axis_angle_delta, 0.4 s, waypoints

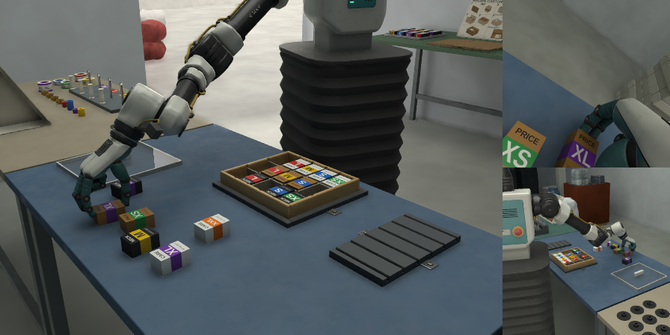R 361 -738 33, 0 0 -100, 24 -97 0, 56, tips 15 9 125, 24 80 125, 7 80 125, -10 40 65, -21 39 58. Base. Camera 1361 -738 499, -88 28 -38, 31 95 -2

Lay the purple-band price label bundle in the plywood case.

position: -0.1 2.7 5.1; rotation: -0.03 -0.08 1.00 0.5; gripper: 4.1; thumb: 0.1 1.5 -0.2; index: 0.0 -0.9 -0.1; middle: -0.1 -0.9 -0.2; ring: 0.0 0.0 -0.4; little: 0.0 0.0 -0.3
base: 0.0 0.0 0.0
